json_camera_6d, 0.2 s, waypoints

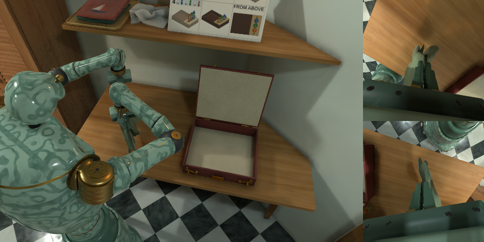R -250 24 1168, -1 66 75, -96 21 -20, 4. L -305 -154 1325, -2 66 75, 98 -15 16, 4. Base. Camera 1184, 1 -66 -75
{"right": {"position": [-0.250, 0.024, 1.168], "rotation": [0.295, 0.723, -0.625, -0.955, 0.214, -0.204], "gripper": 0.004}, "left": {"position": [-0.305, -0.154, 1.325], "rotation": [-0.218, -0.732, 0.645, 0.976, -0.152, 0.158], "gripper": 0.004}, "base": [0.000, 0.000, 0.000]}

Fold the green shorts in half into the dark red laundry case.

{"right": {"position": [-0.209, 0.013, 1.153], "rotation": [0.393, 0.690, -0.607, -0.919, 0.288, -0.268], "gripper": 0.000}, "left": {"position": [-0.309, -0.156, 1.301], "rotation": [-0.397, -0.690, 0.605, 0.918, -0.286, 0.276], "gripper": 0.000}, "base": [0.000, 0.000, -0.001]}
